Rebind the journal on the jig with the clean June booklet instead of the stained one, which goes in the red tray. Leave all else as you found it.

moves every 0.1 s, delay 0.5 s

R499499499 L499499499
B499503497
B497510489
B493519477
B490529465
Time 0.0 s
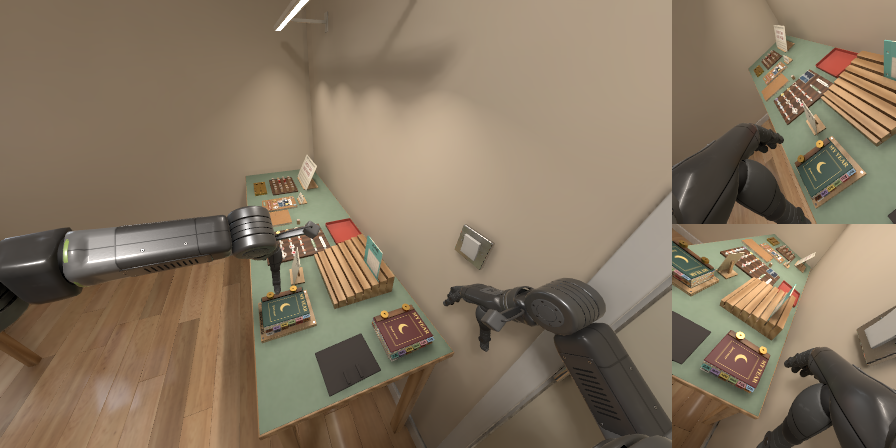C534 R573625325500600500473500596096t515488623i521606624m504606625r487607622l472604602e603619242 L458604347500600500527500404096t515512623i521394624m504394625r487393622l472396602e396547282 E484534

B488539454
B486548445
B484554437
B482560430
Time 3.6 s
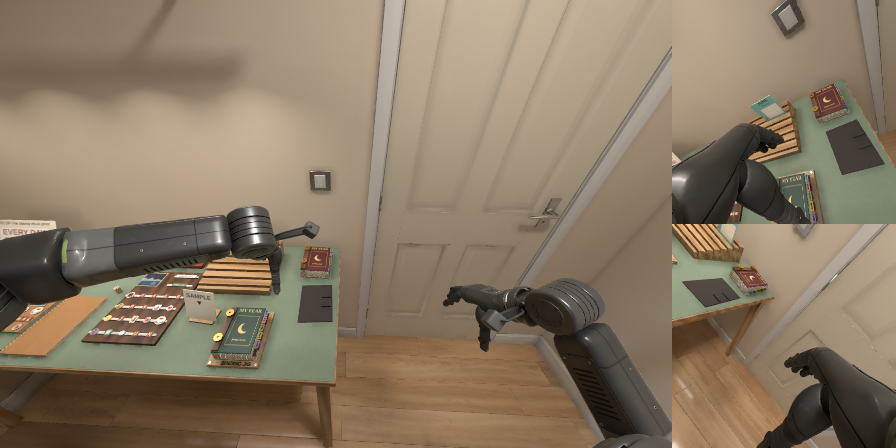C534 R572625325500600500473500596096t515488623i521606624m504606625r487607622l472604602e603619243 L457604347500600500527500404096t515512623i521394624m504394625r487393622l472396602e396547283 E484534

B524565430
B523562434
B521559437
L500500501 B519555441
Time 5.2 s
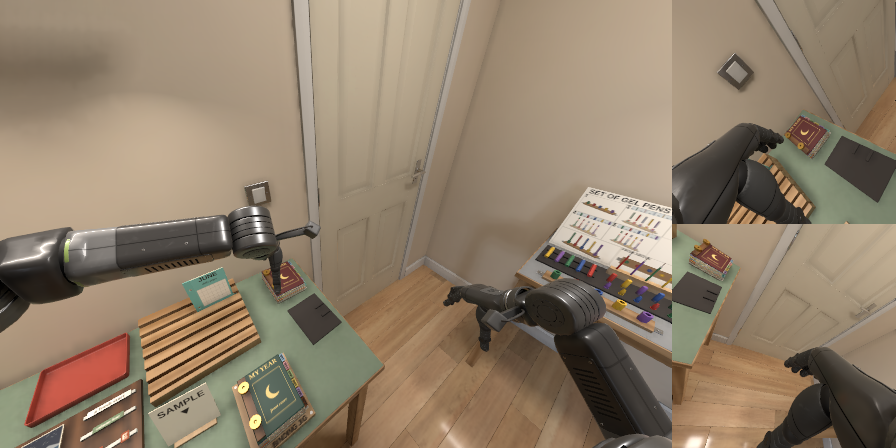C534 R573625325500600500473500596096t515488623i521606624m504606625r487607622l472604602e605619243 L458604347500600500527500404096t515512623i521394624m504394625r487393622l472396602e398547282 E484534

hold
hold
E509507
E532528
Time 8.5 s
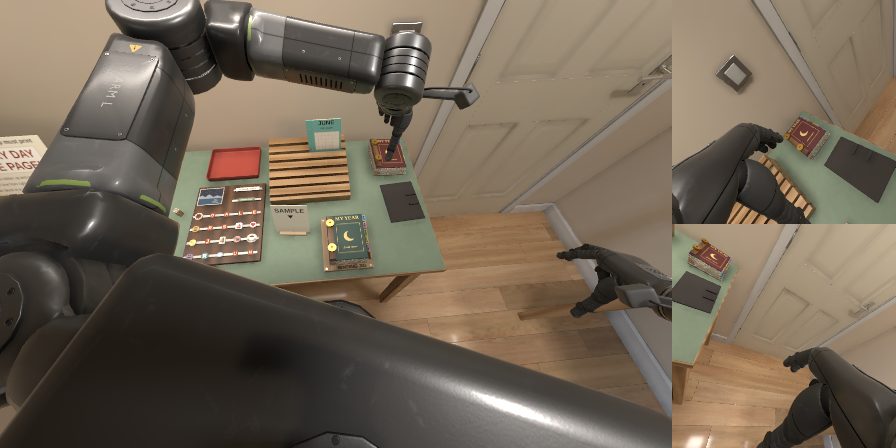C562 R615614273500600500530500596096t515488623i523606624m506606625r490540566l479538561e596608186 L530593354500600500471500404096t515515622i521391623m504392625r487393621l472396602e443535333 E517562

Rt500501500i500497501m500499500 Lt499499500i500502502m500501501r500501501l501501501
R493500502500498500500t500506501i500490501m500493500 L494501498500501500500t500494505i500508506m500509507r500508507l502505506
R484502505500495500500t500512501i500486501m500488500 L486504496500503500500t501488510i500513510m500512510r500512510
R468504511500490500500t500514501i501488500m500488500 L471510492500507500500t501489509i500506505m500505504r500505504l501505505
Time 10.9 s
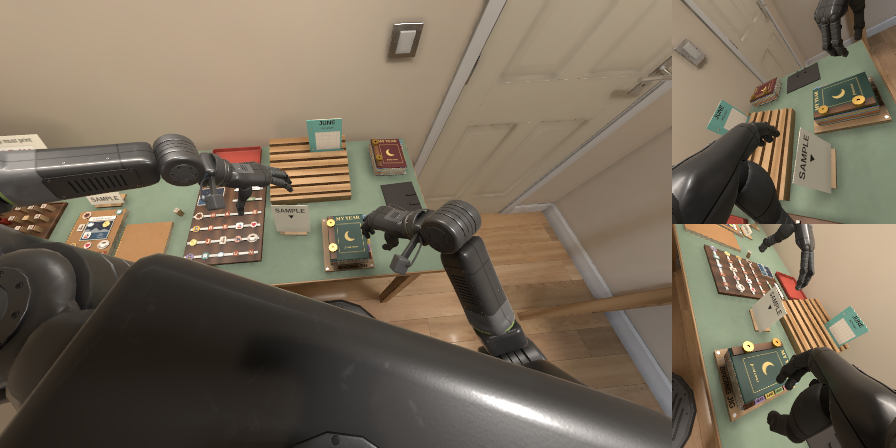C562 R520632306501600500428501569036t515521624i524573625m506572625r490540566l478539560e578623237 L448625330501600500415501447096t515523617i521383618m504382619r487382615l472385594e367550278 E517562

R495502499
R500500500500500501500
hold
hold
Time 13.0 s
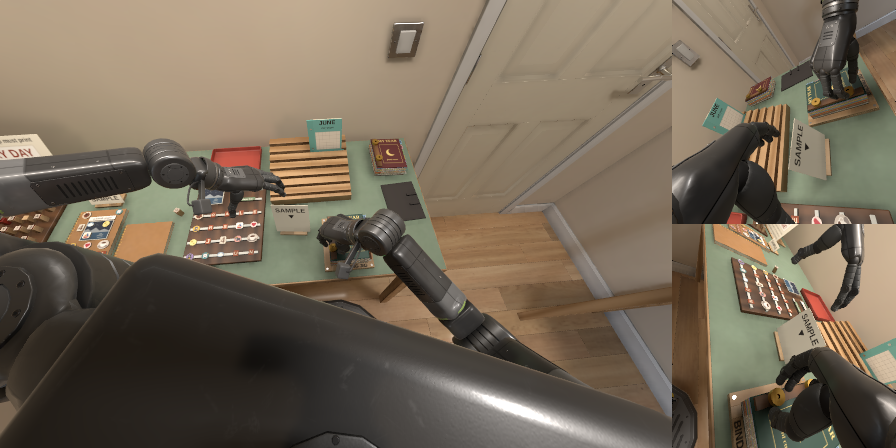C562 R495646306500600500421500561025t515528623i524569624m506568624r490540565l478539559e569624244 L444626329500600500413500450096t515523617i521383618m504382619r487382615l472385594e366550275 E517562

R501499500500498500500t501516495i499491498m500491497r500500497
R501499500500498500500t501516495i499490498m500491497r500500497l501501498
R501499500500496500500t501517494i499490497m500490496l500500498
R501499500500491500500i499491497r500500497l500500498
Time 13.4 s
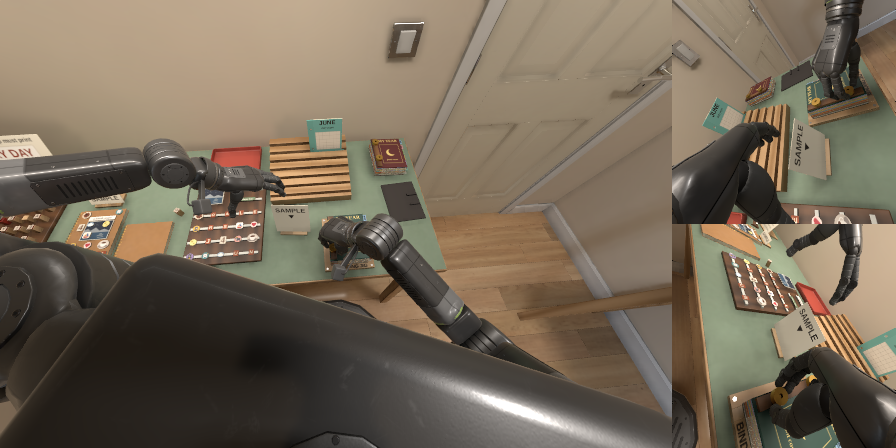C562 R495648306500600500425500566021t516530623i523566625m506566625r490540566l479539559e569624242 L444626329500600500413500450096t515523617i521383618m504382619r487382615l472385594e366550275 E517562

R501499500500486500500l500500498
R501499500500481500500
R501499500500477500500m499491497r500501498l500501498
R501499500500474501500t500514496i499492498m499494498
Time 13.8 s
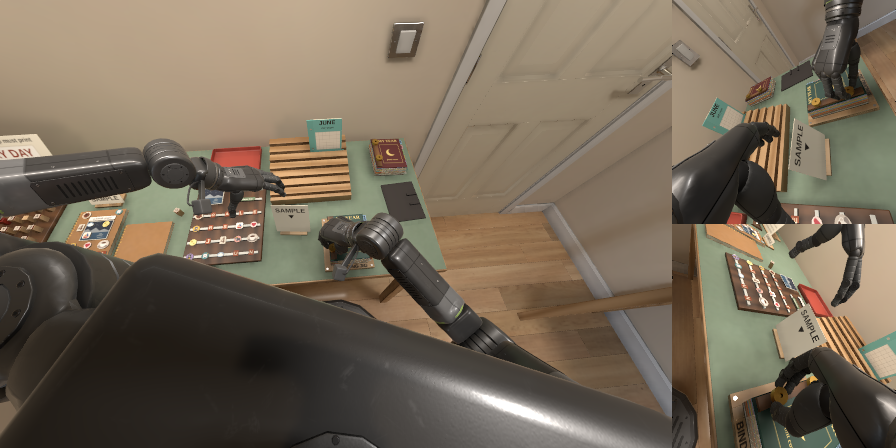C562 R494648306500600500423500564017t516533623i523565625m506564625r490540562l479539556e569624243 L444626329500600500413500450096t515523617i521383618m504382619r487382615l472385594e366550275 E517562

R501499500500472501500t499516495i499491498m500494498r500501498 L501499499
R501499499500470500500t498517494i499490497r500501499l500501499
R501499499500469500500i499488496
R500499499499467500500t496516494r499501499l500501499
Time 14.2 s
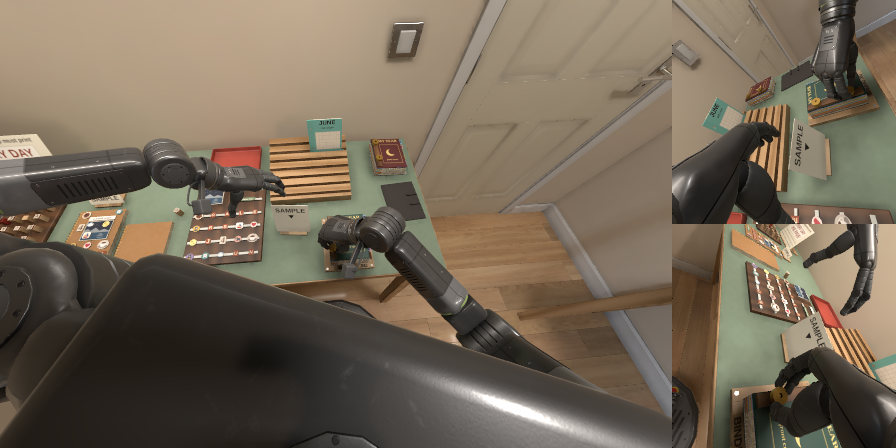C562 R495648306500600500414500552017t516532623i524564625m506563624r490540559l479540553e572622247 L444626329500600500413500450096t515523617i521383618m504382619r487382615l472385594e366550275 E517562

R500499499499466500500
R500499498500464500500
R501499498500462500500t493516494m500497499r500502499
R501499499500461500500
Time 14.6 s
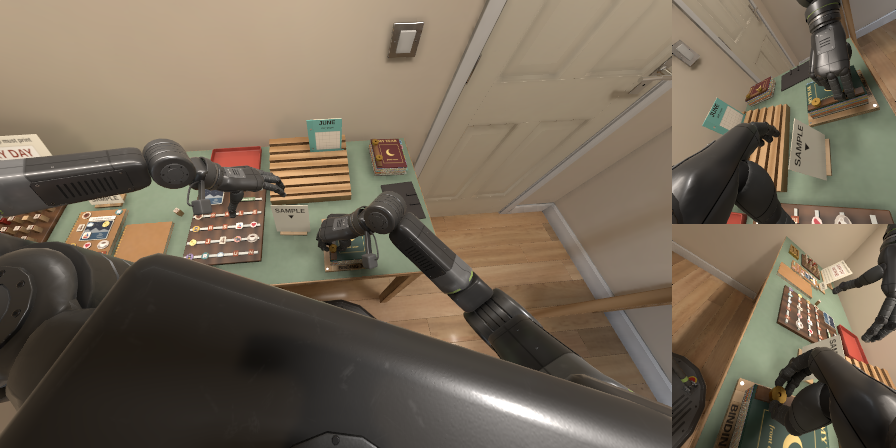C562 R495648307500600501401500511015t519533623i524566626m506561624r490541557l478541552e575616257 L444626329500600500413500450096t515523617i521383618m504382619r487382615l472385594e365550274 E517562

R501499500500463500500
R500499500500476500500t501515495m501493497
hold
hold
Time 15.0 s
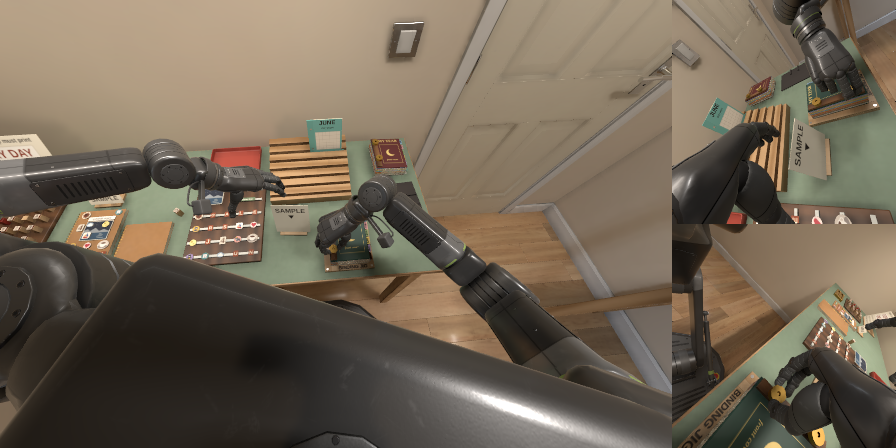C562 R494648307500600500407500464015t520533623i524566625m506560624r490542556l478542551e572610267 L444626329500600500413500450096t515523617i521383618m504382619r487382615l472385594e366550274 E517562

R502499499
Rt503510497i498493498m500496498
hold
hold
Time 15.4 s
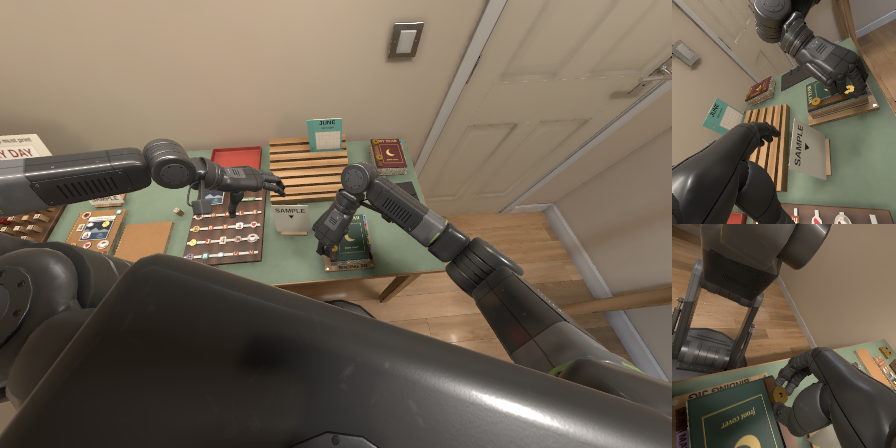C562 R495648307500600500434500425015t513534623i525565625m506563625r490543555l478542551e565603277 L444626329500600500413500450096t515523617i521383618m504382619r487382615l472385594e366550274 E517562

Rt501505498i499496499m500498499
Rt499500500i501500500m500500501
Rt500499500i500501500m500501500
Rt500499500i500502500m500502500
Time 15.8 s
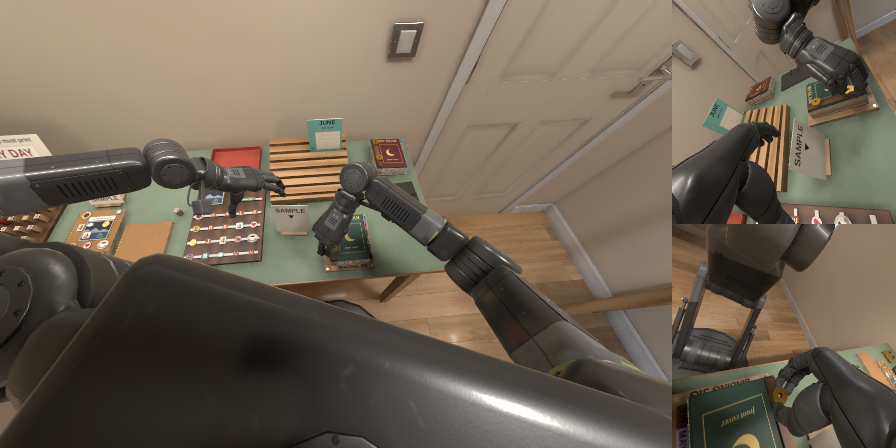C562 R495648307500600500435500424015t513533623i525565625m506562624r490543555l478542551e565603277 L444626329500600500413500450096t515523617i521383618m504382619r487382615l472385594e366550274 E517562

Rt500499500i500502500m500502500
Rt500498500i500503500m500503500
Rt501492500i500506500m500507500r500498504l500499503
Rt502492501i499504500m500508500
Rm500505500r500498507l501498506
Rr500500504l501499503
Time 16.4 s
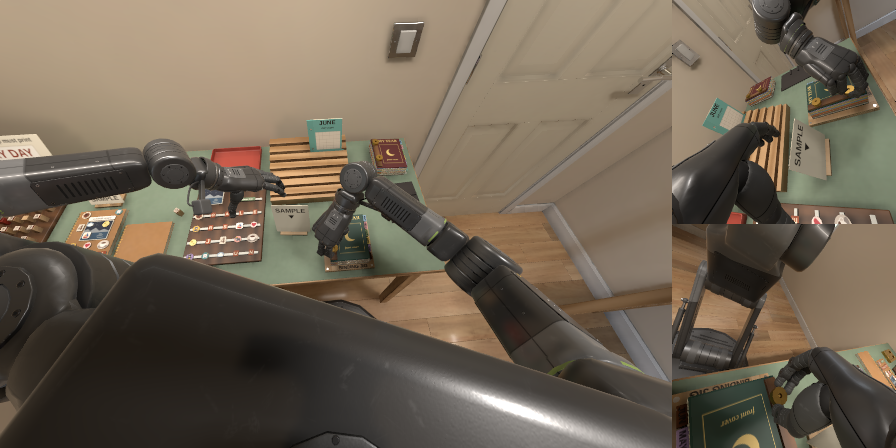C562 R495648307500600500435500424020t513531623i525566625m506564625r490543555l478542551e565603277 L444626329500600500413500450096t515523617i521383618m504382619r487382615l472385594e366550274 E517562

R500497500t500498500r500500504
R500494500t500499500r500500502l500500502
R500490501500504500500r500500502
R501488505500511500500r500500502
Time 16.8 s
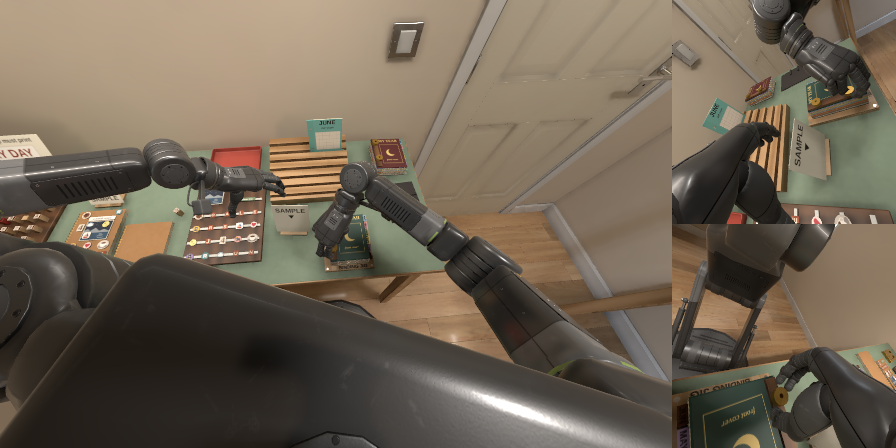C562 R495648307500600500435500424032t514525624i524572625m506571625r490542558l478541553e565603277 L444626329500600500413500450096t515523617i521383618m504382619r487382615l472385594e366550274 E517562

R500488511500524500500l500500502
R499492518500538500500r500499501
R498496523500549500500r500499501l501500501
R499498525500553500500e509517478
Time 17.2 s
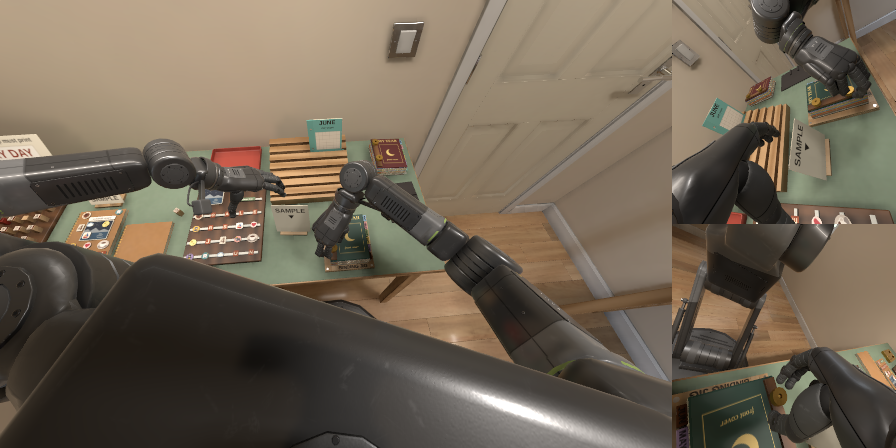C562 R494647307500600500435500424036t515522624i524572625m506573625r490541563l478540556e565603278 L444626329500600500413500450096t515523617i521383618m504382619r487382615l472385594e366550274 E517562

R498497525500553500500
R498498524501552500500
R498498520501543500500
R499498515501531501500
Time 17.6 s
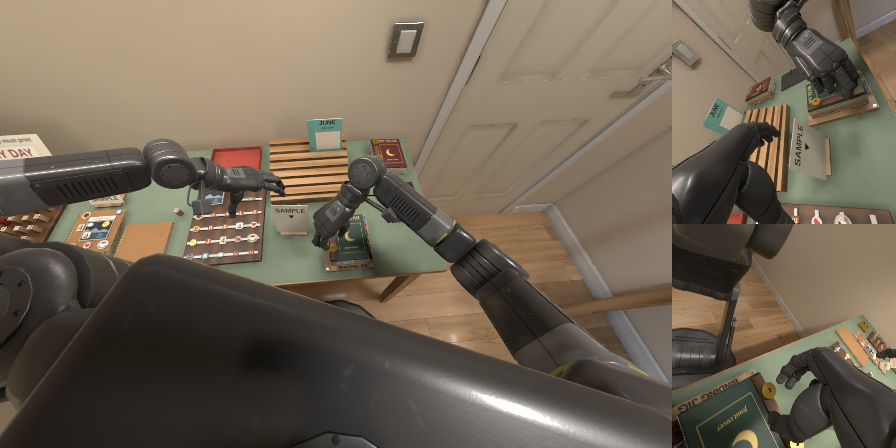C562 R494643310500600500419500442036t514521624i524572625m506573625r490541565l478539559e568604275 L444626329500600500413500450096t515523617i521383618m504382619r487382615l472385594e366550274 E517562

R499498509501519500500
hold
hold
hold
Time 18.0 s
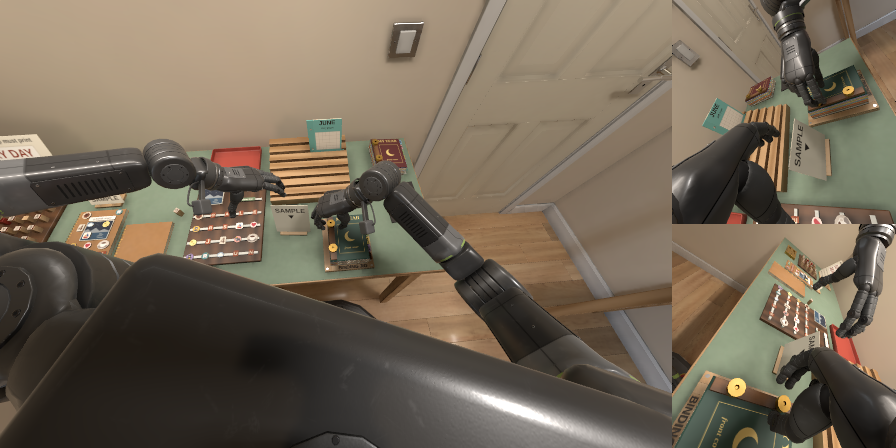C562 R493642322501600499402501522036t514521624i524572625m506573625r490540566l479540559e570611267 L444627329500600500413500450096t515523617i521383618m504382619r487382615l472385594e365550274 E517562

hold
hold
R500500499
hold
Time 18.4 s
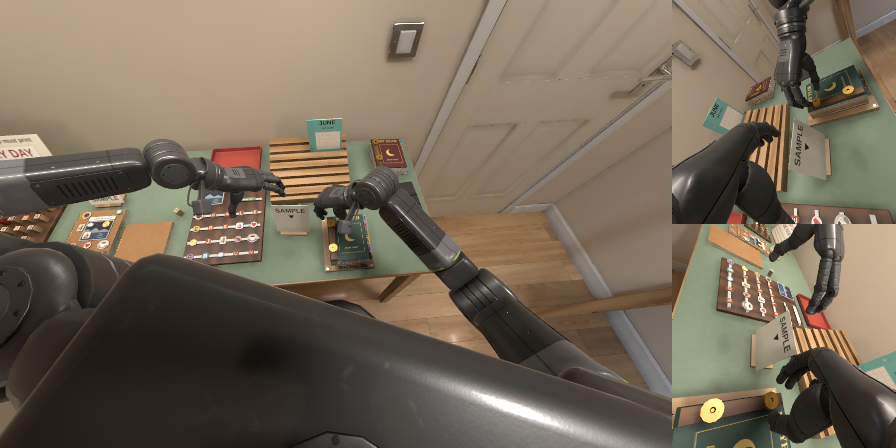C562 R493642327500600500414500551036t514521624i524572625m506573625r490540566l479540559e568613264 L444627329500600500413500450096t515523617i521383618m504382619r487382615l472385594e366550274 E517562

hold
R501499499
hold
R501500499500501500500t501502500i500498500m500498500
R502503499500504501500t501504500i500499500m500499500
R503506499500506501500t501510498i500496499m500496499r500500498l500500498
R503509499500508501500t500502500i500499500m500500501r499500500l500499500
R501509500500508500500t500507499i500496500m500496500r500500499l500500499
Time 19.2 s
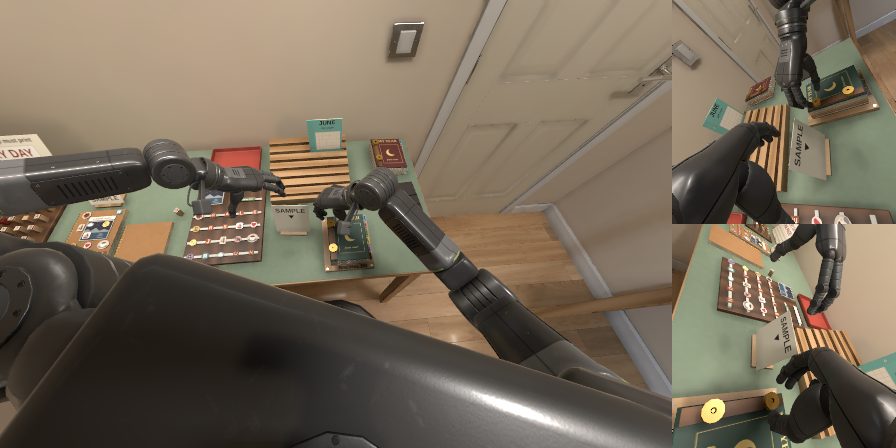C562 R492642326501600500414501550036t514521624i524572625m506573625r490540566l479540559e568614264 L444627329500600500413500450096t515523617i521383618m504382619r487382615l472385594e366550274 E517562

R501509500500508500500t500495501i500501501m500500501r500500501l500500501
R500508500500508500500t500499500i500499500m500498500
R501505499501506500500t500501501i500496500m500496500
R501501499501503500500m500495500
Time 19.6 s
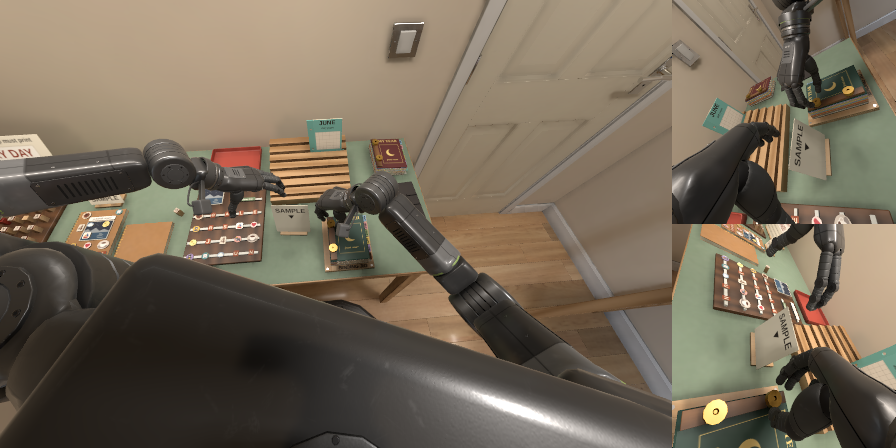C562 R493643326500600500416500554030t515526624i524570625m506571625r490540566l479539559e568615262 L444627329500600500413500450096t515523617i521383618m504382619r487382615l472385594e366550274 E517562

Ri500496500m500495500
R501499500500499500500t500504500i500501500m500495500
R501499500500498500500t500503499i500499500m500498499
R501500500500498500500t500511497i499495499m500495498r500500498l500500499
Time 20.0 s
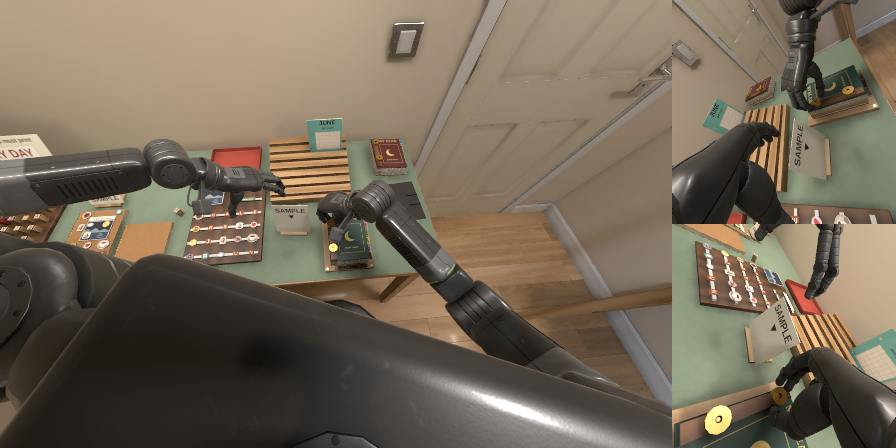C562 R493648326500600500424500565027t515526624i524568625m506569625r490540566l479539559e567617259 L444627329500600500413500450096t515523617i521383618m504382619r487382615l472385594e366550274 E517562

R501500500500498500500t501518494i499491498m499492496r500500497l501500497
R501499499500496500500t501520493i499490497m499490496
R501499500500491500500i499489497m499489496r500500497l501501497
R501499500500486500500t501513496i499493498m500492497r500500497
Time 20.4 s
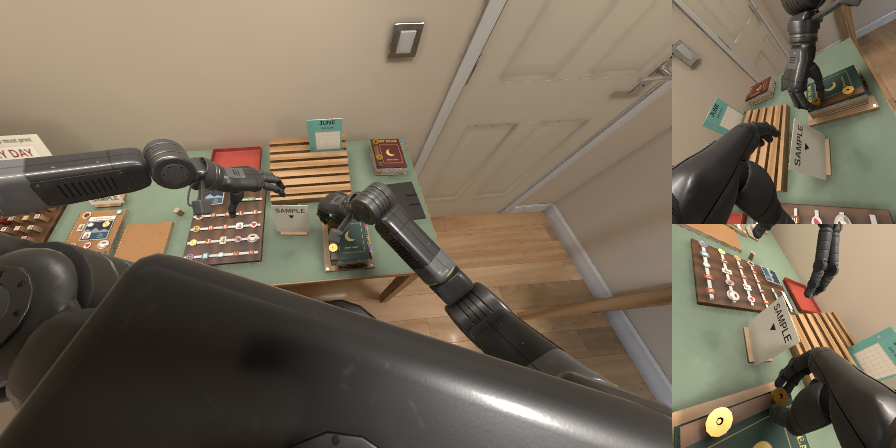C562 R493648326500600500424500565020t516530625i524565625m506564626r490540566l479539559e567618258 L444627329500600500413500450096t515523617i521383618m504382619r487382615l472385594e366550274 E517562

R501499500500481500500l500500498
R501499500500477500500t500513496r500500497l500500498
R501499500500474500500m500494498l500500498
R501499499500472500500
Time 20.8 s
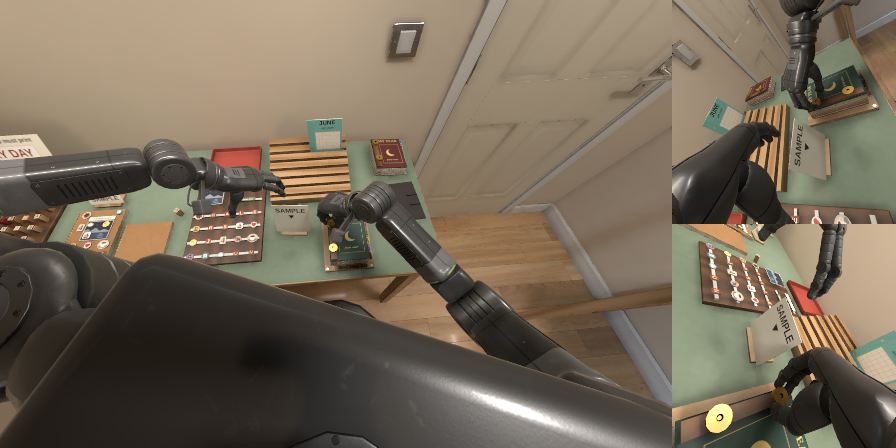C562 R493648326500600500421500561017t516532624i524564625m506564625r490540563l479539557e567617259 L444627329500600500413500450096t515523617i521383618m504382619r487382615l472385594e366550274 E517562

R501499499500470500500t498516495i498490497m500495498r500501498l500501498
R501499499500469500500t497517494i498489497m500494498
R501499500500467500500t496518493i498488496r500501498
R501499499499466500500i498487496r500501499l500501499
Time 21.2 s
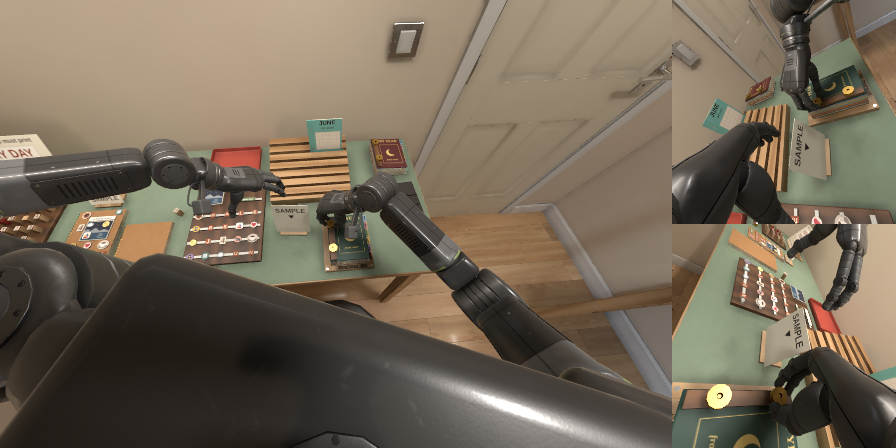C562 R493648326500600501409500541017t517532624i524565625m506562625r490540560l479540554e570613264 L444627329500600500413500450096t515523617i521383618m504382619r487382615l472385594e366550274 E517562

R500499498499464500500t493517494
R500499498500462500500r499501499e479469529
R500499499501460500500e478461532
R501499500501463500500e475462528
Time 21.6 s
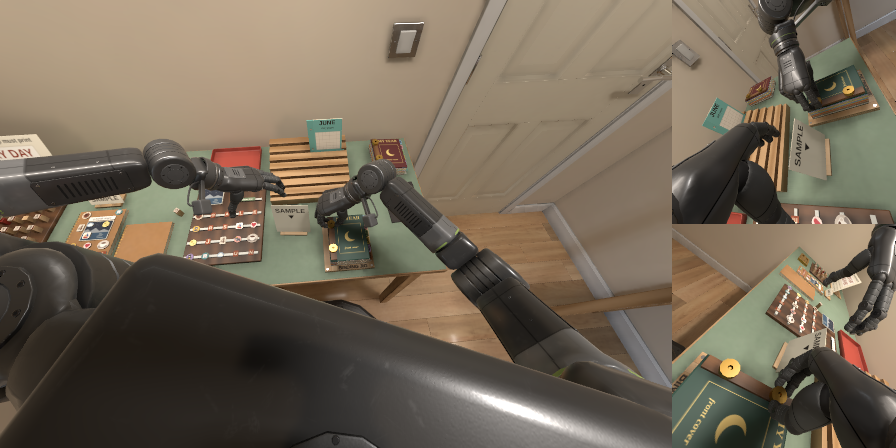C562 R493648326500600501400500495014t520533624i524565626m505560624r490541557l478541552e569607272 L444627329500600500413500450096t515523617i521383618m504382619r487382615l472385594e366550274 E517562

R501499500500477501500t500517494m501492497r500501499
R501498500500491500500
hold
R501499498500500500500
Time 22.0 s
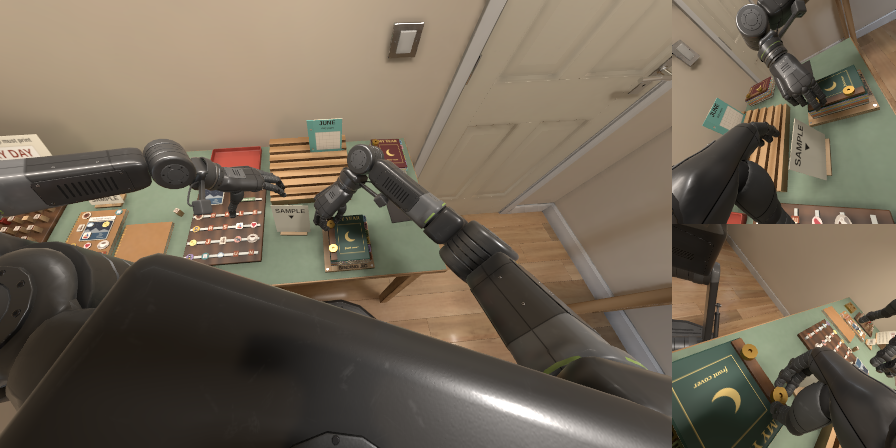C562 R493648326500600500416500445015t515533624i524564625m505562625r490542556l478542551e561598282 L444627329500600500413500450096t515523617i521383618m504382619r487382615l472385594e366551274 E517562

Rt501513495i499492497m500494497
R501499499t500505499i500497499m500498499
Rt500499500i500501500m500501500
Rt500499500i499502500m500501500
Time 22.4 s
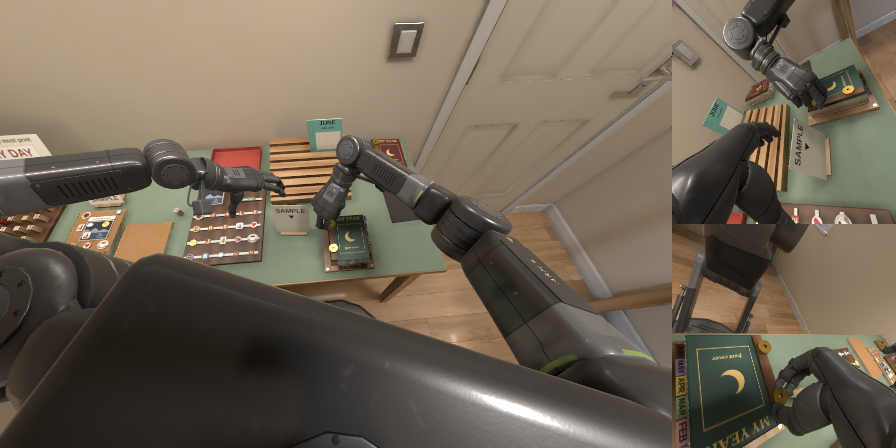C562 R493648327500600500435500424015t513533624i524564625m506563625r490542556l478542551e555588290 L445627329500600500413500450096t515523617i521383618m504382619r487382615l472385594e366550274 E517562

Rt500499500i499502500m500502500
Rt500498500i500502500m500502500
Rt500494500i500505500m500506500r500499502l500499501
Rt501491500i500507500m500509500l500500503
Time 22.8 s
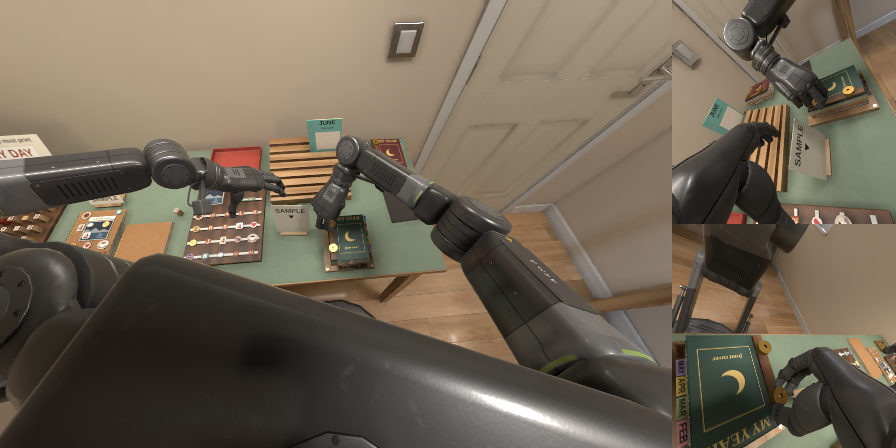C562 R493648327500600500435500424016t513532624i525564625m506563625r490543556l478542551e555588290 L445627329500600500413500450096t515523617i521383618m504382619r487382615l472385594e366550274 E517562

Ri500504500m501507500r500498506l500499504
Rt501496500i500502500m501503500r500499504l501497504
Rt501499500r500498504l501498505
R501497499500503500500m500499500r500500505e503497502
R501495499500507500500e510496502
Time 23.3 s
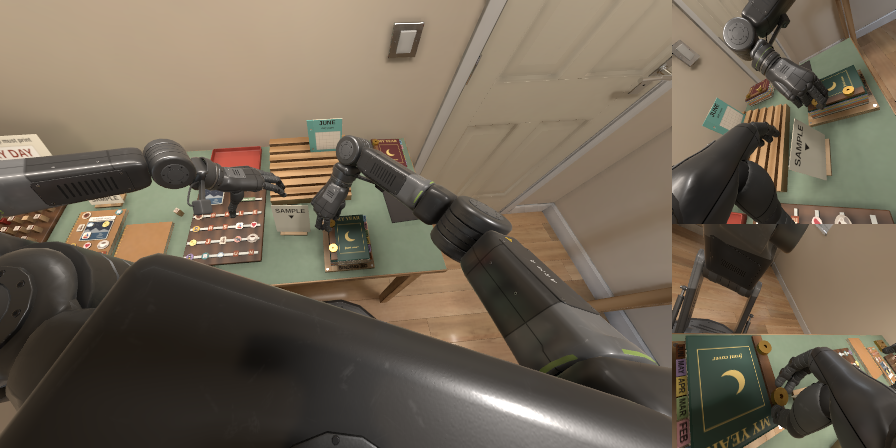C562 R493648327500600500435500424024t513529624i524568625m506567625r490542556l478542551e554588290 L445627329500600500413500450096t515523617i521383618m504382619r487382615l472385594e366550274 E517562

R501493499501517500500r500500502l500500502e523494502
R501493499500528500500r500500501e534496498
R501492499500538501500e541501492
R501494498500544501500e541506487
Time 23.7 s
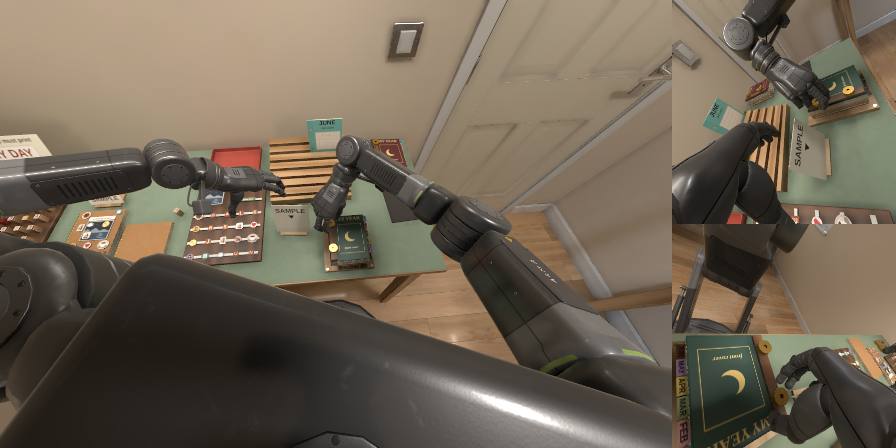C562 R493648327500600500435500424036t514522624i524572625m507573625r490540561l478539556e554588290 L444627329500600500413500450096t515523617i521383618m504382619r487382615l472385594e366550274 E517562

R500494498500547500500
R500494498500547501500e531508484
R499493498500545501500e523510484
R500494498500543501500e515511486
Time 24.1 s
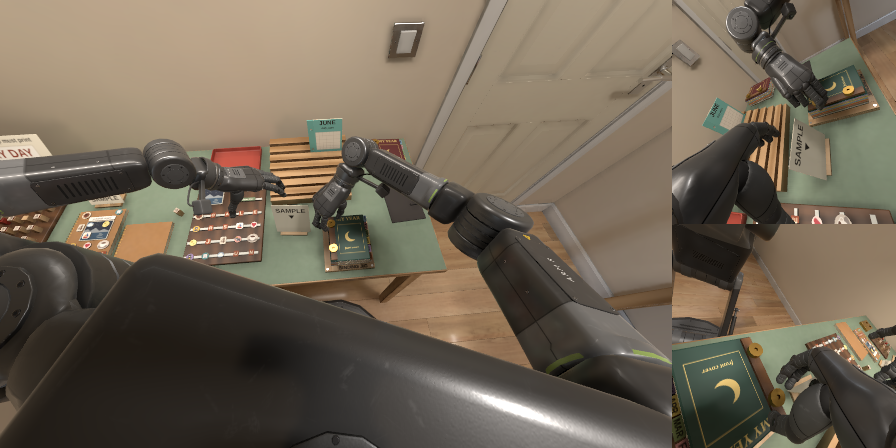C562 R493646327500600500419501441036t515522624i524572625m506572625r490540565l478539559e564586290 L445627329500600500413500450096t515523617i521383618m504382619r487382615l472385594e366550274 E517562

R500495499500533501500
R501497500500521501500
R501498500500511500500
hold
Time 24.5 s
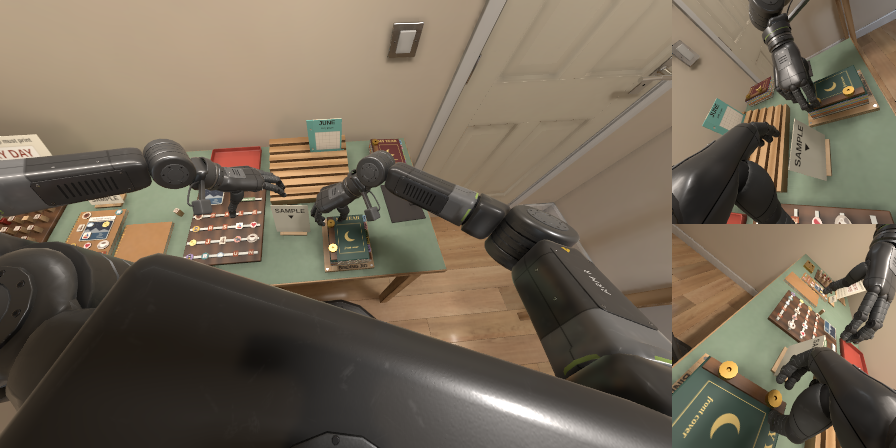C562 R493644326501600500400501502036t515522624i524572625m506572625r490540566l478539560e579588284 L444626329500600500413500450096t515523617i521383618m504382619r487382615l472385594e365550274 E517562

hold
hold
Rt500499501i499501501
Rt500493502i498509502m499491495
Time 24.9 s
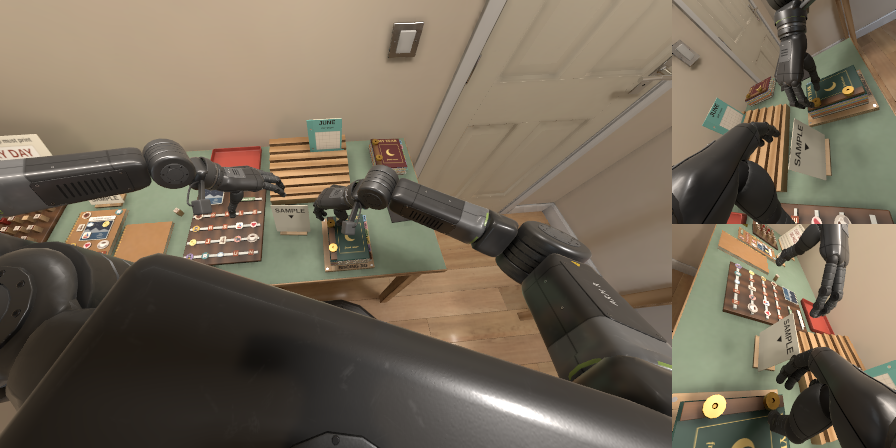C562 R492642326499600501412499548036t515522624i524572625m506572625r490540566l478539560e584592279 L444626329500600500413500450096t515523617i521383618m504382619r487382615l472385594e366550274 E517562

Rt500481502i496520502m498481481
Rt501473499i494527498m499473463
Rt501474497i494523496m501481457
Ri495513496m501491474
Rm501499488
Rm500500495
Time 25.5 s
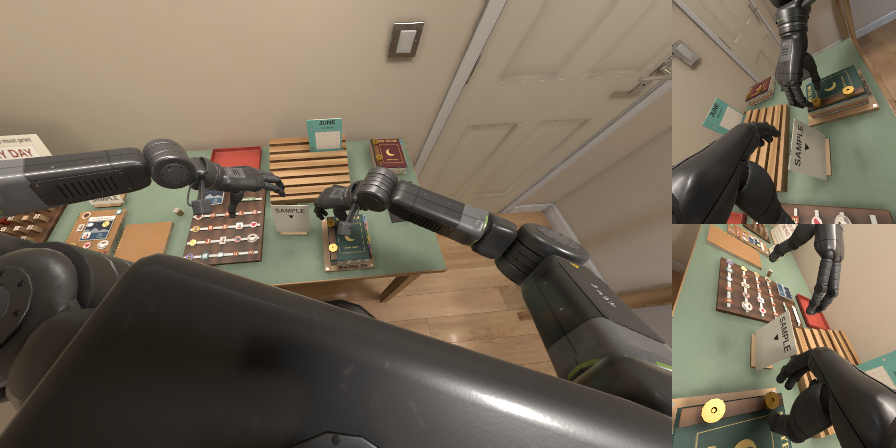C562 R493642326500600500414500551038t514520625i523575627m506570624r490540566l478539560e584593279 L444626329500600500413500450096t515523617i521383618m504382619r487382615l472385594e366550274 E517562

Ri500501500
hold
hold
hold
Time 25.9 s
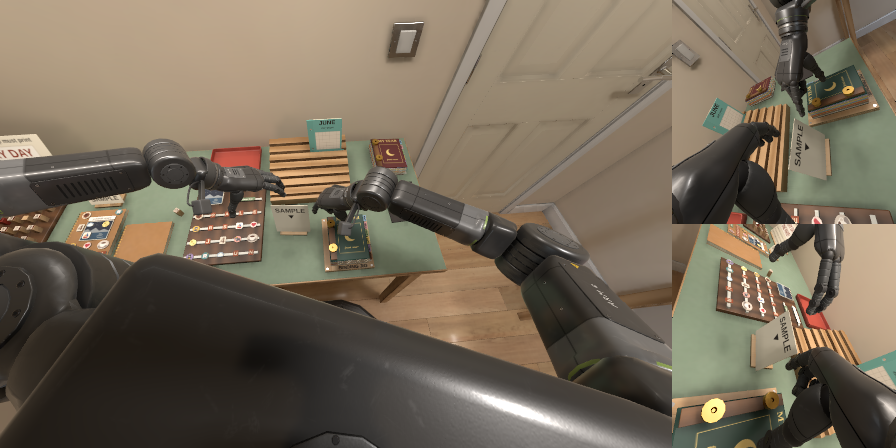C562 R493642326500600500414500551069t515490624i516604624m506543579r490540566l478539560e584593279 L444626329500600500413500450096t515523617i521383618m504382619r487382615l472385594e366550274 E517562

R500499499499506500500t500507502i500498501
R500499499499512500500t500512502i500492502
R500499499500515500500t500515501i500489502
R501499500500515500500t500511500i500488501
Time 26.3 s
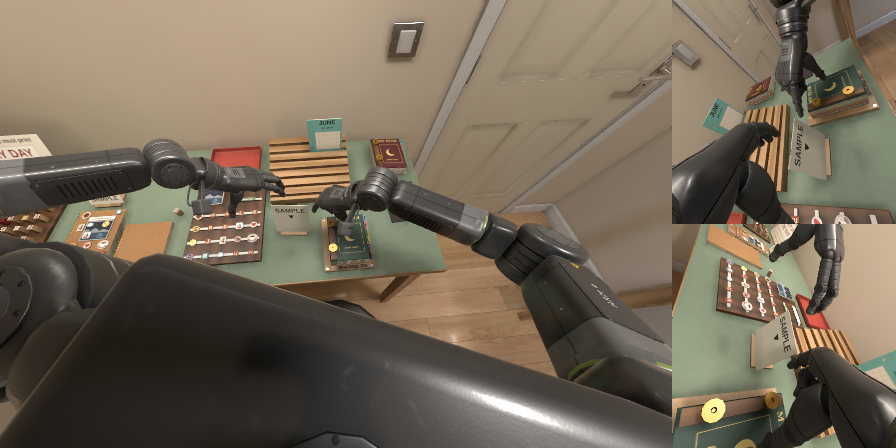C562 R493642326500600500414500551072t515488623i515606624m506543574r490540566l478539560e584593279 L444626329500600500413500450096t515523617i521383618m504382619r487382615l472385594e366550274 E517562

R501500500500515500500t499508499
R501501499500515500500t499510500
R500501499500515500500t500513500i500495499
R501501499500515500500t500512500i499491499
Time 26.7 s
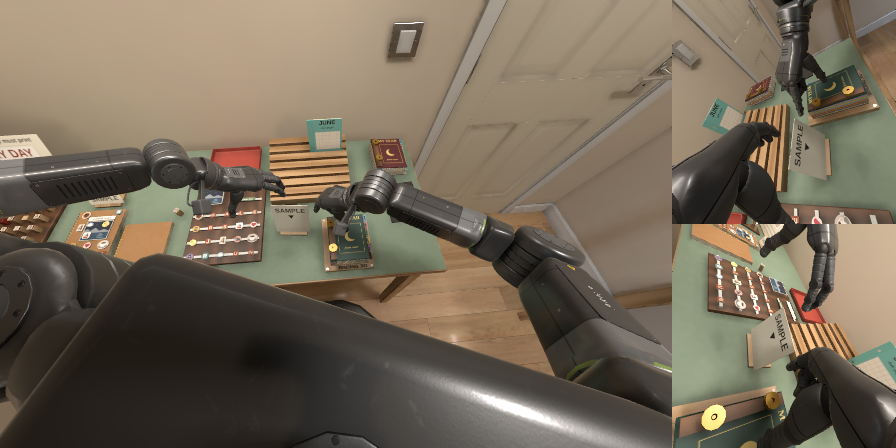C562 R492642326500600499420500560060t516497625i515599626m506543574r490540566l478539560e583594278 L444626329500600500413500450096t515523617i521383618m504382619r487382615l472385594e366550274 E517562

R501501499500515500500t500510500i499490500
R501502500500515500500t500501500i500489500
R500502500500515500500t500501500i500493500
R501503499500515499500t500502500i500494500
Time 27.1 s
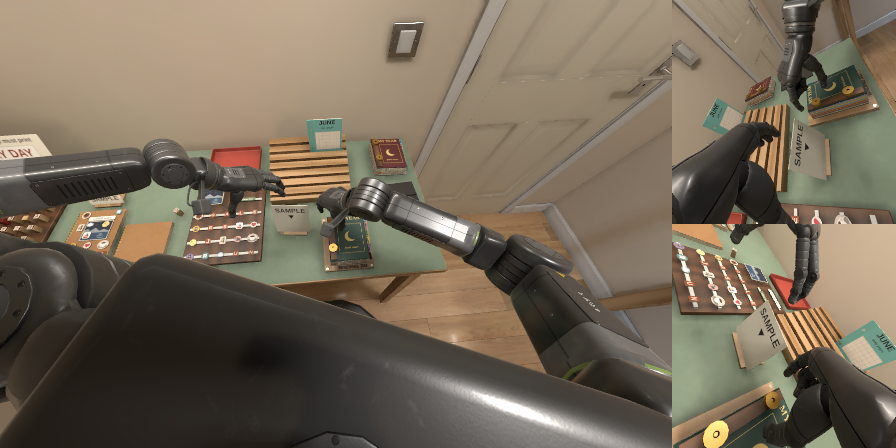C562 R493642326500600499435500576042t515510625i515590626m506543574r490540566l478539560e581598276 L444626329500600500413500450096t515523617i521383618m504382619r487382615l472385594e366550274 E517562

R501503499501515499500t500501499
R501503499501515500500t501506499i501492499m500501499r500500499l501500498e488506498
R501503499500515500500t500501500i500497500m500501500r500500501l501500500
R501503500500515500500t500505500i500494499m500500499r500500499l501500499
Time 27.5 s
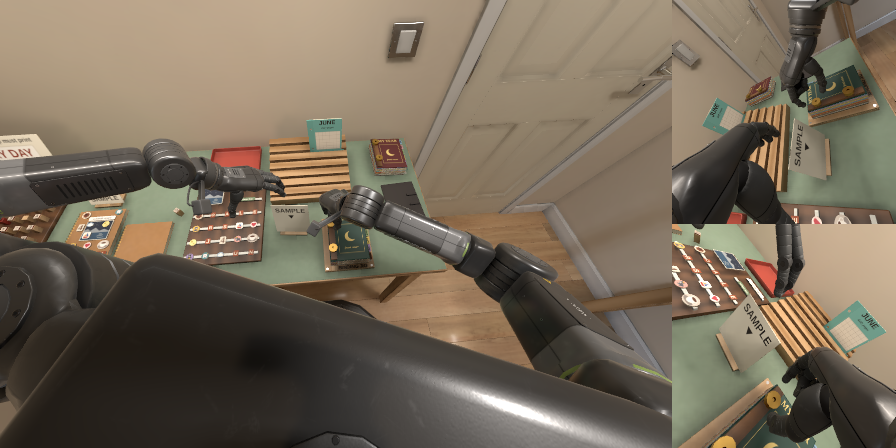C562 R492643326499600499453500588026t515519625i515577626m506543574r490540566l478539560e578602274 L444626329500600500413500450096t515523617i521383618m504382619r487382615l472385594e366550274 E517562

R500504500500515500500t500498500i500502500m500500501r500500501l500500501
R500505500500515500500i500502500
R501504499500515500500
R501504499500514499500
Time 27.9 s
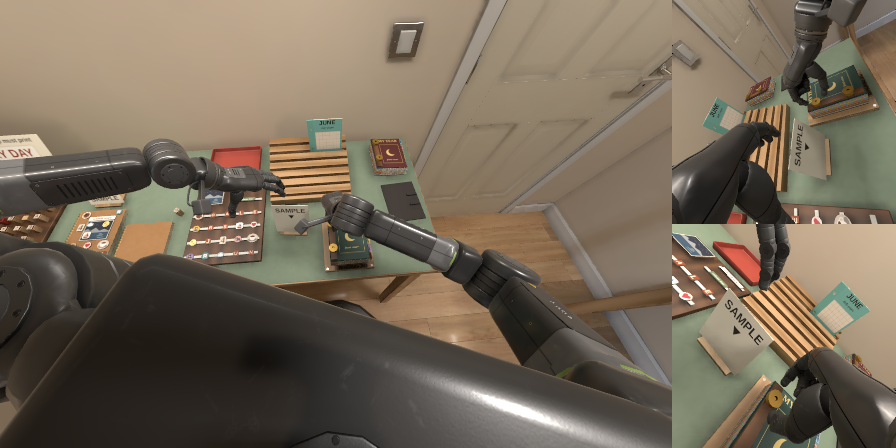C562 R493644326500600500471500596022t515521624i515573626m506543573r490540566l478539559e573606272 L444626329500600500413500450096t515523617i521383618m504382619r487382615l472385594e366550274 E517562

R501502500500509500500
R501501500
hold
Rt500502500i500498500
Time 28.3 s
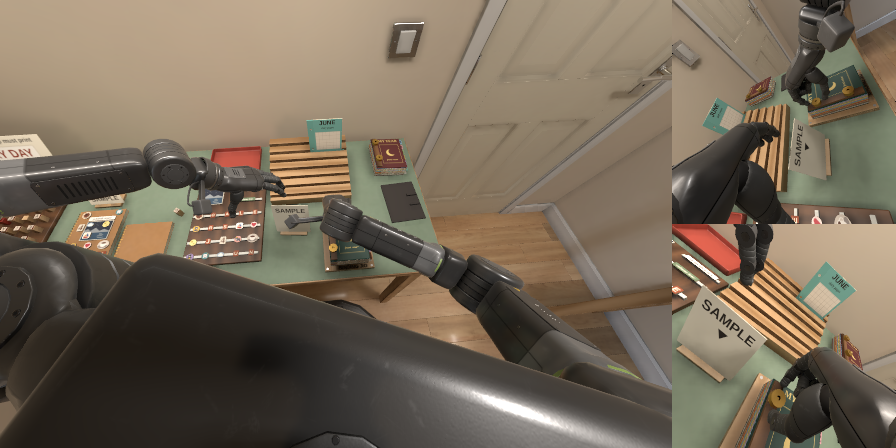C562 R492646326499600500492500600020t515522624i516571625m506543574r490540566l479539559e567609270 L444627329500600500413500450096t515523617i521383618m504382619r487382615l472385594e366550274 E517562

Rt500508500i500495500
Rt500509500
R501500500t500503500i500495500
Rt500503500i500495500
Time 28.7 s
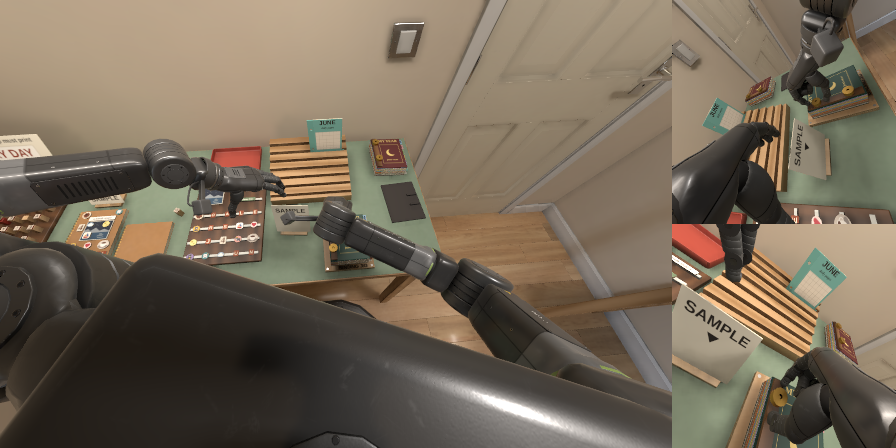C562 R493648326499600500506500600022t515521624i515572625m506544574r490540566l479539560e564611269 L444627329500600500413500450096t515523617i521383618m504382619r487382615l472385594e366550274 E517562

Ri500495500
Ri500497499r500500499
Rt500506498i500493497m500500497r500500497l500500498
Rt501510497i501490497l501500497
Rm500500497r500500497
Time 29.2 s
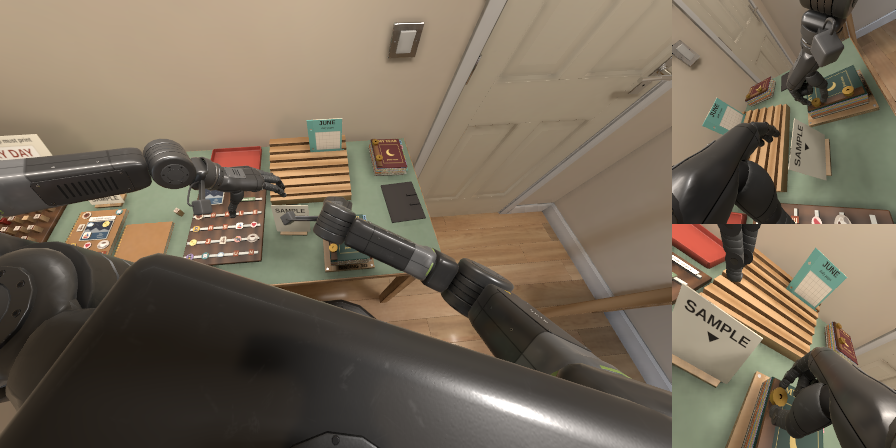C562 R493648326499600500506500600012t515528624i516568625m506544574r490540566l479539560e564611269 L444627329500600500413500450096t515523617i521383618m504382619r487382615l472385594e366550274 E517562

Rt501510498m500500497r500500497l501501497
Rm500500497r500500497
R500499499500496500500m500500497r500500497l500500498
R500499499500477500500i501490497m500500497r500500497l500500498e521490506
R501499500500455500500
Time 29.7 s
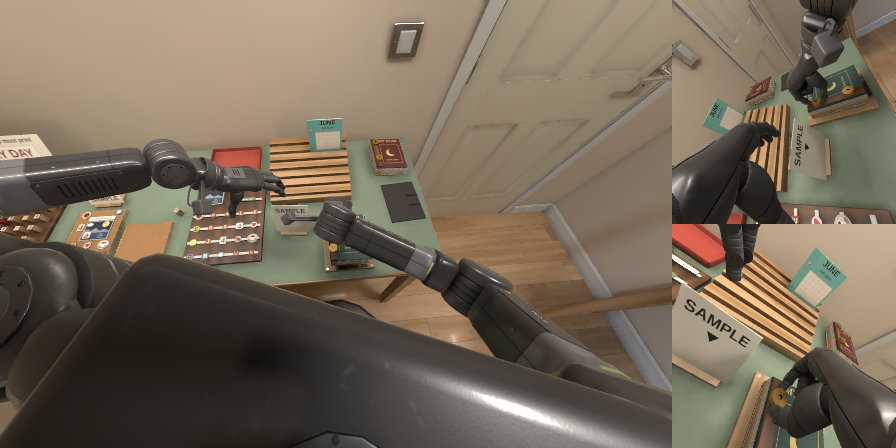C562 R493648326499600500506500600010t515529624i515564625m506544572r490540564l478539559e564611269 L444627329500600500413500450096t515523617i521383618m504382619r487382615l472385594e366550274 E517562

R502499500500444500500m500500497r500501498l500501498
R501499499500443501500
R501499499500448501500t499509497m500500497r500501498l500501498
R501499499500453501500
